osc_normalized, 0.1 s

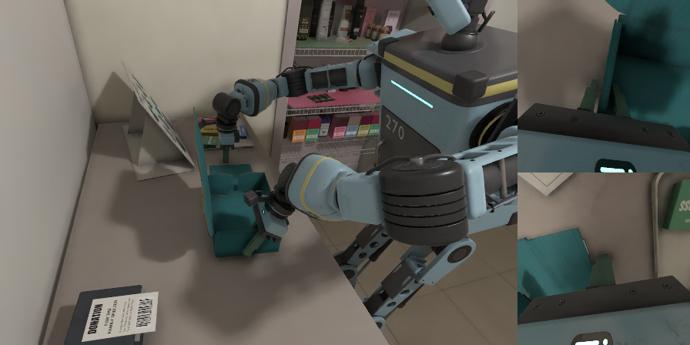R 544 -300 872, 0 -2 -100, 0 -100 2, 0. L 522 127 890, 51 7 -86, 1 -100 -8, 24. Base. Camera 619 628 1459, -18 -81 -56, -98 16 7

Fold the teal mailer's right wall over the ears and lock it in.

[0.000, 0.000, 0.000, 0.000, 0.000, 0.000, 1.00, 0.002, -0.002, 0.019, -0.032, 0.001, 0.005, 0.57, 0.000, 0.000, 0.000]
